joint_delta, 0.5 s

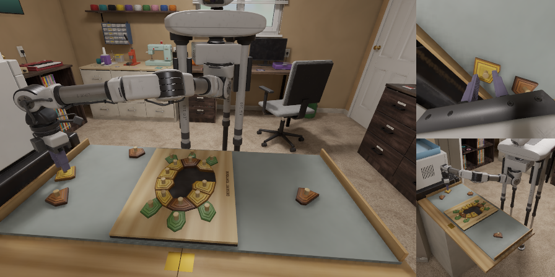R joints 32 104 103 62 71 86 -52, 544 -573 52, 0 1 -100, 64 77 1, 29. Torso joints 512. Base. Camera 1147 -193 449, -86 14 -48, 16 99 1

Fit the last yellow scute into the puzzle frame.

R498491505505505490498500 B500500500
